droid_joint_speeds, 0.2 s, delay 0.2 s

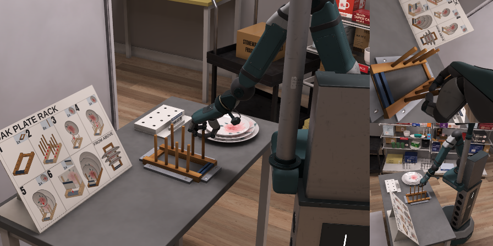R joints -72 15 139 -16 -20, 195 421 99, 23 4 -97, 4 100 5, 0, tips 18 35 106, 19 55 108, 7 45 63. Torso joints 599. Base. Camera -1357 308 939, 89 10 -45, 11 -99 0

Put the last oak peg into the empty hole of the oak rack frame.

[-0.01, 0.07, 0.01, -0.08, 0.00, 1.00, 0.000, 0.000, 0.000, 0.000, 0.000, 0.000, 0.000, 0.000, 0.000, 0.000, 0.000, 0.000, 0.00]
